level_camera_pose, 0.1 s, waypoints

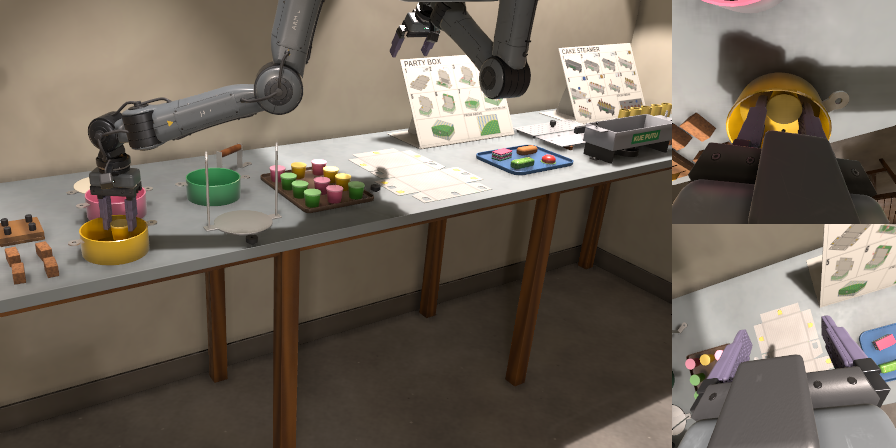R 227 331 2000, -23 83 51, 91 0 41, 94. L -447 620 1353, 0 100 0, 100 0 -7, 43. Base. Camera 1469, 2 41 91, 100 -4 0
R557583750477583551591500541094 L388655588500600500600500493043 B500500500

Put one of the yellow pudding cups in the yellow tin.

R557583750477583551592500540094 L388657588500600500600500493047 B499500500
